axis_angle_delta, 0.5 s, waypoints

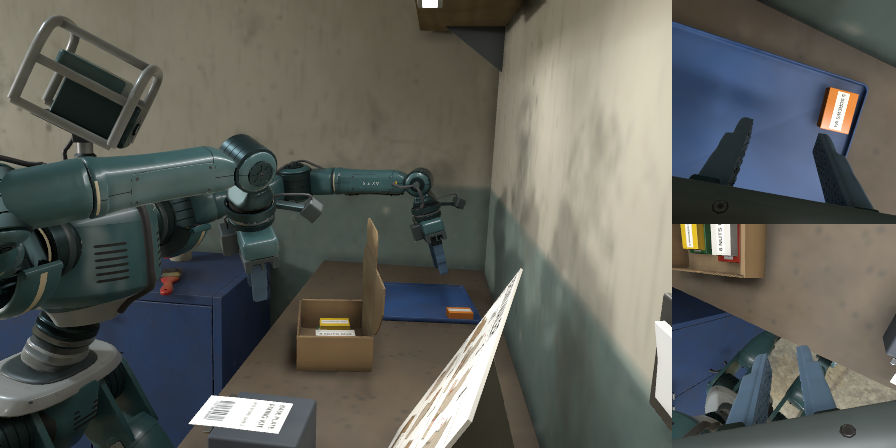R 411 -86 1101, -13 41 -90, 60 -69 -40, 24. L 592 524 1007, 28 9 -96, 34 -94 1, 55. Base. Camera 789 -845 1352, -32 93 -18, 95 32 3

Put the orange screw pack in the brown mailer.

right position: 0.0 0.0 0.0; rotation: 0.96 0.29 0.03 0.1
left position: 5.0 -5.4 -2.2; rotation: -0.27 0.96 -0.04 2.8
base: 0.0 0.0 0.0
